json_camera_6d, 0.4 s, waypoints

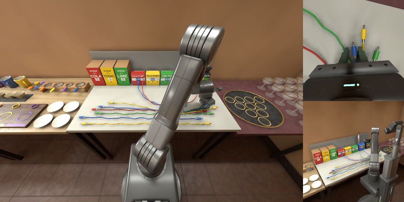R 423 36 779, 40 53 75, 33 67 -66, 29. Base. Head 0 46. Camera 600, 0 -70 -72
{"arm": {"position": [0.423, 0.036, 0.779], "rotation": [0.855, -0.511, -0.090, 0.334, 0.674, -0.659], "gripper": 0.029}, "base": [0.000, 0.000, 0.000], "head": [-0.003, 0.799]}

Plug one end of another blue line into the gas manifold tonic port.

{"arm": {"position": [0.423, 0.036, 0.780], "rotation": [0.854, -0.512, -0.090, 0.334, 0.674, -0.659], "gripper": 0.000}, "base": [0.000, 0.000, 0.000], "head": [-0.002, 0.799]}
